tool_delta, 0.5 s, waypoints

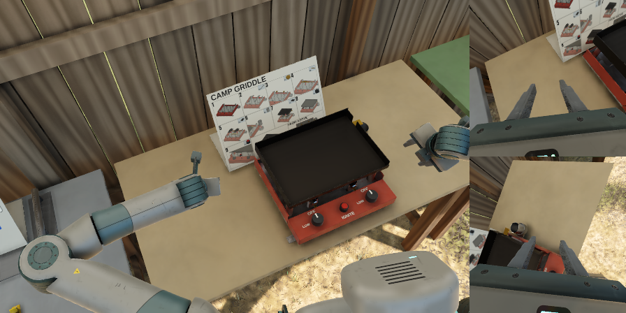R 498 1020 713, 5 87 49, 56 39 -74, 60. L -156 1047 637, -3 82 57, 100 0 5, 59. Base. Camera 1239, -4 82 58, 100 5 0

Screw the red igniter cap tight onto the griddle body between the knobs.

done
